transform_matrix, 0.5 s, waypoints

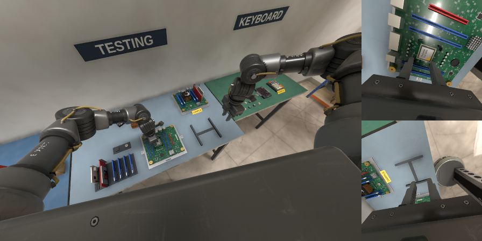R 442 -339 268, 0 0 -100, -99 -13 0, 28. L 474 96 63, 0 0 -100, -96 -29 0, 41. Base. Camera 119 -15 814, 53 -11 -84, -20 -98 0
right matrix: 0.129 -0.992 -0.002 0.442 -0.992 -0.129 0.003 -0.339 -0.004 0.002 -1.000 0.268; gripper: 0.028
left matrix: 0.294 -0.956 0.004 0.474 -0.956 -0.294 0.004 0.096 -0.003 -0.005 -1.000 0.063; gripper: 0.041
base: 0.000 0.000 0.000

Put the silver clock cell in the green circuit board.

right matrix: 0.129 -0.992 -0.002 0.442 -0.992 -0.129 0.003 -0.339 -0.003 0.002 -1.000 0.268
left matrix: 0.796 -0.606 0.001 0.493 -0.606 -0.796 0.007 0.224 -0.003 -0.006 -1.000 0.063; gripper: 0.033
